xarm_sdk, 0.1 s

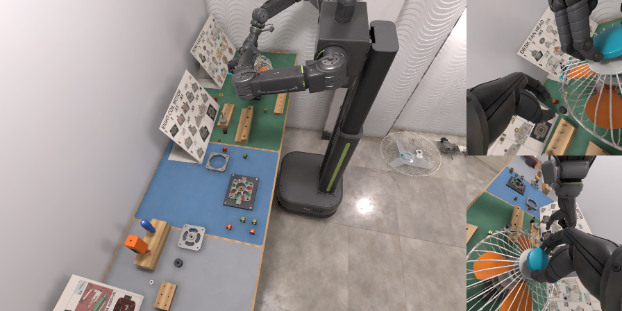R 447 -225 256, 0 1 -100, 43 90 1, 40, tips 13 12 105, 20 64 105, 6 64 105, -8 35 47, -18 35 43. L 512 -111 229, 8 1 -100, -88 46 -7, 22, tips 12 -21 105, 20 -56 106, 6 -56 105, -9 -34 55, -18 -33 50. Base. Camera 174 1001 1127, 21 -53 -82, -97 -23 -9
right.set_servo_cartesian([446.8, -224.9, 256.2, 179.6, -0.4, 154.5])
right.set_gripper_position(417)
right.move_thumb(12.7, 11.9, 104.5)
right.move_index(20.4, 64.4, 105.1)
right.move_middle(5.6, 63.7, 105.2)
right.move_ring(-8.0, 35.3, 47.1)
right.move_little(-18.3, 34.6, 43.2)
left.set_servo_cartesian([512.2, -111.3, 228.9, -176.2, 2.6, -117.4])
left.set_gripper_position(235)
left.move_thumb(12.3, -21.5, 104.9)
left.move_index(19.9, -56.4, 105.6)
left.move_middle(5.8, -56.3, 105.2)
left.move_ring(-8.7, -33.7, 55.1)
left.move_little(-17.8, -32.6, 49.6)
base.move(0.0, 0.0, 0.0)

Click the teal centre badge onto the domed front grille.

right.set_servo_cartesian([447.8, -223.9, 248.5, 179.3, 0.0, 154.5])
right.set_gripper_position(263)
right.move_thumb(13.6, 30.5, 101.3)
right.move_index(19.2, 54.7, 103.4)
right.move_middle(5.2, 54.0, 102.0)
right.move_ring(-8.1, 35.4, 46.9)
right.move_little(-18.1, 34.7, 43.3)
left.set_servo_cartesian([511.4, -111.7, 229.2, -176.2, 2.6, -117.5])
left.move_thumb(12.4, -21.4, 104.9)
left.move_ring(-8.7, -33.7, 55.0)
left.move_little(-17.5, -32.5, 49.6)
